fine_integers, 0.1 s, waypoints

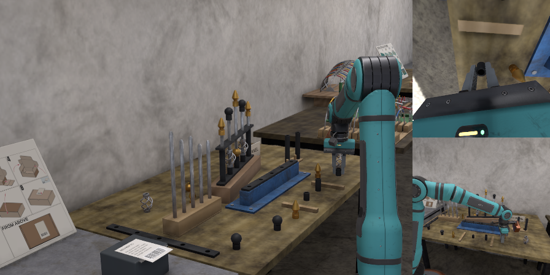R 468 -501 806, 0 0 -100, 89 45 0, 20. Base. Camera -493 1232 1410, 67 -70 -23, -73 -68 -3
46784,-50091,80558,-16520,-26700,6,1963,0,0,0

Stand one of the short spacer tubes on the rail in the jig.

55998,-41624,88250,-12858,-28677,12,0,-4,68,3
